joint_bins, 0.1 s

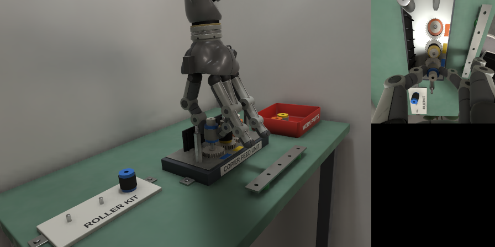R joints -31 39 -47 100 15 66 120, 611 -39 91, 0 0 -100, -98 -21 0, 24, tips 0 -25 175, 30 102 174, 0 22 177, -30 103 173. Torso joints 686. Camera 180 319 276, 79 -54 -30, -58 -81 -9

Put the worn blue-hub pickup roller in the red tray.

126 125 126 127 124 133 129 15 128 128 128 128 128 128 128 128 128 128 128 128 128
